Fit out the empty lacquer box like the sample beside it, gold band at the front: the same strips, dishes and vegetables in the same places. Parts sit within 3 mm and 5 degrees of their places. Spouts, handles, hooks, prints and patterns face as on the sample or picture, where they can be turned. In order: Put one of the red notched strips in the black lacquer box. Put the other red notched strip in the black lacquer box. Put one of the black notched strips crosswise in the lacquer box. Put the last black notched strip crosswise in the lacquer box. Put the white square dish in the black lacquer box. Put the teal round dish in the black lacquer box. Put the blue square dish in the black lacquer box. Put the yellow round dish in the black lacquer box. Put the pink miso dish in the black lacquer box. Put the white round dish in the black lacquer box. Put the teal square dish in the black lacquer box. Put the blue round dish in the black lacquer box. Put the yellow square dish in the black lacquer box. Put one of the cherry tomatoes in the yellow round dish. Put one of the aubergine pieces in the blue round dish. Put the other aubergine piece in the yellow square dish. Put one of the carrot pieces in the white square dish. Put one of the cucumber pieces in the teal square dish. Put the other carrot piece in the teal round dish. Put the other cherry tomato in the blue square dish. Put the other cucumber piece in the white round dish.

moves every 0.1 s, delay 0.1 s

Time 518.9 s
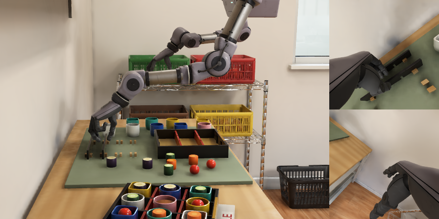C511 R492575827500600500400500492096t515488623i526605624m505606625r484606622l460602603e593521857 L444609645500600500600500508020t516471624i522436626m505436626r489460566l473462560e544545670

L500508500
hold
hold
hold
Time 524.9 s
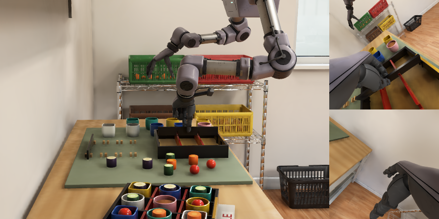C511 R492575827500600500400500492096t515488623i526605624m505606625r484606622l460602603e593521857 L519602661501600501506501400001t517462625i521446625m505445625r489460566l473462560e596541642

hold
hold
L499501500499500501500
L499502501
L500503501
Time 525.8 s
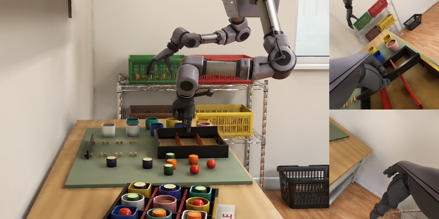C511 R492575827500600500400500492096t515488623i526605624m505606625r484606622l460602603e593521857 L519603661500600500506500400001t517462625i521446624m505445625r489460566l473462560e596541643

L500504500500500498500
L501503499t500499500i500504499m500501501
Li499506499m500502502
Lt500498500m500503501
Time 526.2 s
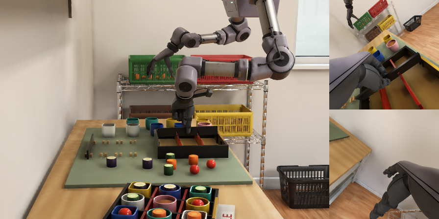C511 R492575827500600500400500492096t515488623i526605624m505606625r484606622l460602603e593521857 L519604661502600500506500400003t517463625i521446625m505445625r489460566l473462560e595542644

Lt500495499i499508498m500503500
L500499500t501492498i499509497m500503499
L500497500t501488497m500501498
L500495500
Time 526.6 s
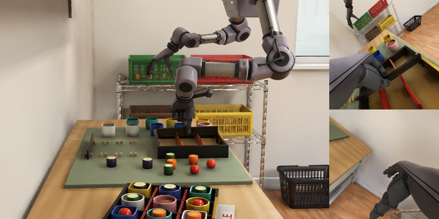C511 R492575827500600500400500492096t515488623i526605624m505606625r484606622l460602603e593521857 L519604661502600500506500400002t517465626i521448625m505447626r489460566l473462560e595542644

L500495500
L500497500t500494497i500495500m500499499
Lt501492496i501494500
Lt501490495i501494500
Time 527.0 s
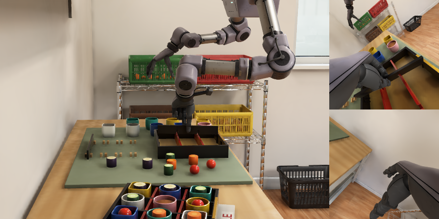C511 R492575827500600500400500492096t515488623i526605624m505606625r484606622l460602603e593520857 L519602661502600500506500400003t517463625i521445625m505445625r489460566l473462560e595541643

Lt501491496i500501499m500502500
Lt501493498i499509497m500504499
L500499499503501501500t500496501m500506499
L500499498506502501500
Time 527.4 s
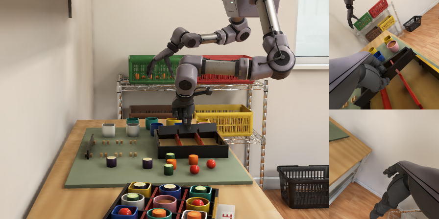C511 R492575827500600500400500492096t515488623i526605624m505606625r484606622l460602603e593521857 L519602661502600501506500400002t517460623i521442625m505444626r489460566l473462560e595541642

L500499497507503501500
L499499498506503501500
L499501500
L500503500
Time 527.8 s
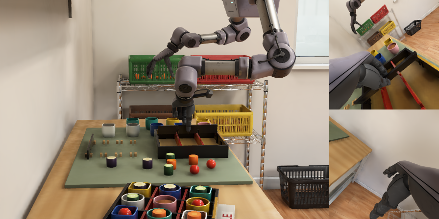C511 R492575827500600500400500492096t515488623i526605624m505606625r484606622l460602603e593520857 L519602661500600509502509400002t517462626i521444625m505446626r489460566l473462560e594539639

L501503501
L501503500
L501503500501500499500
L500503500501500498500
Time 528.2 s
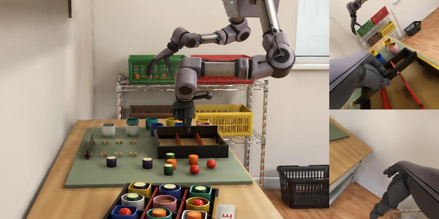C511 R492575827500600500400500492096t515488623i526605624m505606625r484606622l460602603e593521857 L519603661501600509502509400002t517462626i521444625m505446626r489460566l473462560e593540639

hold
L500501500
hold
hold
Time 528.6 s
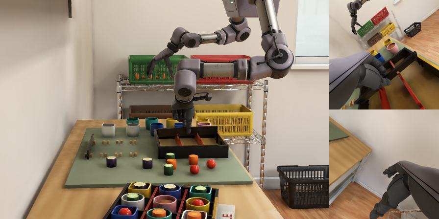C511 R492575827500600500400500492096t515488623i526605624m505606625r484606622l460602603e593521857 L519604661502599510502510401002t517462626i521444625m505446626r489460566l473462560e593540640

L500500501497501500500
L500500502494502500500
L500500503490503501500
L500499502488504501500
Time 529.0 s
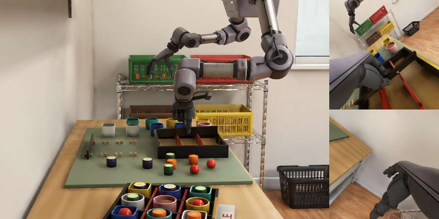C511 R492575827500600500400500492096t515488623i526605624m505606625r484606622l460602603e593521857 L519604661502600505500505400002t517462626i521444625m505446626r489460566l473462560e593542644

L500499502490503501500
L500499501493502500500
L501499500496501500500t500498498m500499499
Lt500497497m500499498
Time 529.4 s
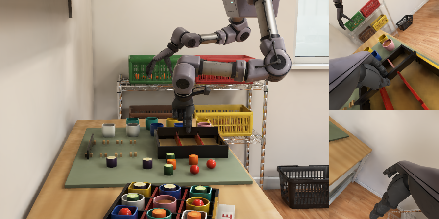C511 R492575827500600500400500492096t515488623i526605624m505606625r484606622l460602603e593521857 L519603661501600492496492400002t517462626i521444625m505446626r489460566l473462560e593545650

Lt500498497m500498498
Lt501495496
Lt501492497m500501500
L500501501500497500500t502490498m500503501
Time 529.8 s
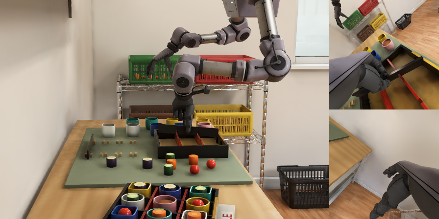C511 R492575827500600500400500492096t515488623i526605624m505606625r484606622l460602603e593521857 L519603661501600491496491400003t516463623i521446624m505444624r489460566l473462560e593545650

L500501501499494500500
L500501501499493500500
L500500500500495501500
L500500500500497501500
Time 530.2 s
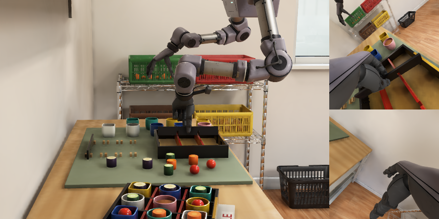C511 R492575827500600500400500492096t515488623i526605624m505606625r484606622l460602603e593521857 L519604661502600490504490401002t517462624i521445624m505444626r489460566l473462560e595545650

Lm500504498
Lm500505497
Lm500506497
hold
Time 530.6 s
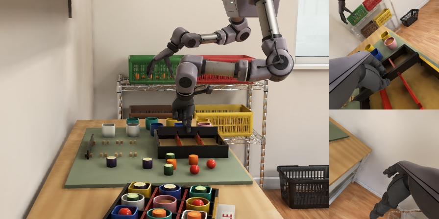C511 R492575827500600500400500492096t515488623i526605624m505606625r484606622l460602603e593521857 L519603661501600490506490401002t517462624i521445624m505446625r489460566l473462560e596544650

L500500499503500500500
L500500499506499501500
L500500497509499501500
L500500497510499501500
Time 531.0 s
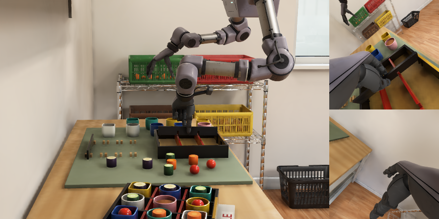C511 R492575827500600500400500492096t515488623i526605624m505606625r484606622l460602603e593520857 L519604661500600496506496400001t517462624i521445624m505446625r489460566l473462560e596542645

L500500497509499501500
L500500498507499501500
hold
hold
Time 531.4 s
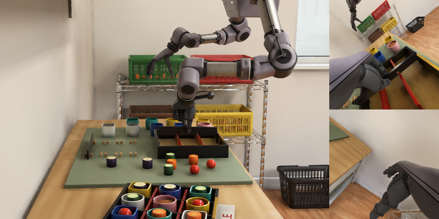C511 R492575827500600500400500492096t515488623i526605624m505606625r484606622l460602603e593520857 L519604661499600507507507401001t518462624i521445624m505447625r489460566l473462560e596539639

hold
hold
L500497500
L500495500
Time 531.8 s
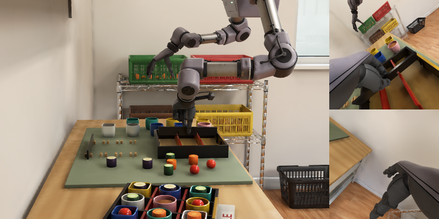C511 R492575827500600500400500492096t515488623i526605624m505606625r484606622l460602603e593521857 L519604661499600508507508401001t518462624i521445624m505447625r489460566l473462560e596539639

L500494500
L500495500
hold
L500499500
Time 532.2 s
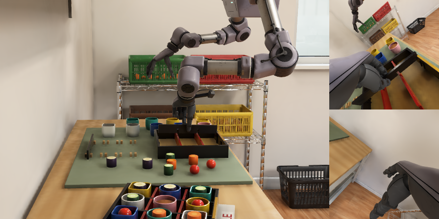C511 R492575827500600500400500492096t515488623i526605624m505606625r484606622l460602603e593521857 L519601661499600508507508401001t518462624i521445624m505447625r489460566l473462560e596538638

hold
hold
L500500500500502500500
L499499500499504499500
L498499501498507498500
